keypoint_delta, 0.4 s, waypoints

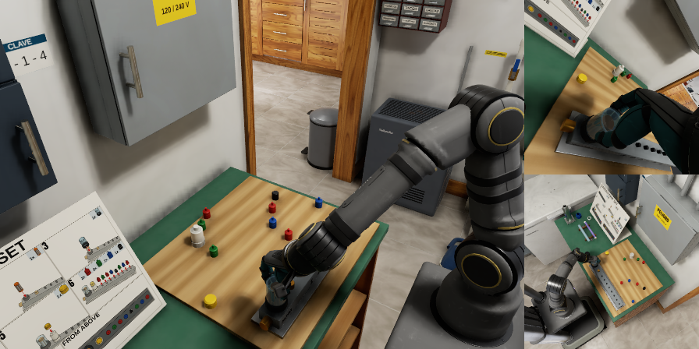R 15 649 543, 0 100 -2, -56 1 83, 35, tips 13 16 104, 17 63 105, 3 63 105. Base. Camera 1579, -1 57 82, 100 2 0

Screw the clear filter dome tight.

R500501499455500510545499494t501521495i499484496m500491498 B500500500
